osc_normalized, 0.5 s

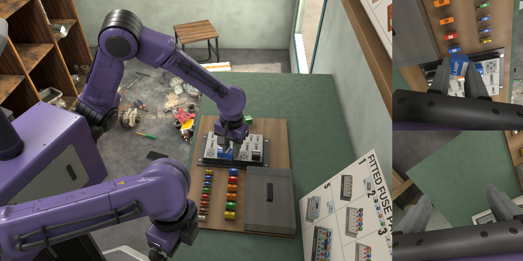R 489 2 293, 0 0 -100, 0 100 0, 94. L 423 416 140, 0 0 -100, -100 7 0, 27. Base. Camera 701 -223 905, -39 61 -69, 88 47 -7

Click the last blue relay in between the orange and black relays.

[0.000, 0.000, 0.000, 0.000, 0.000, 0.000, -1.00, 0.064, 0.196, -0.024, -0.007, 0.002, -0.597, 1.00, 0.000, 0.000, 0.000]
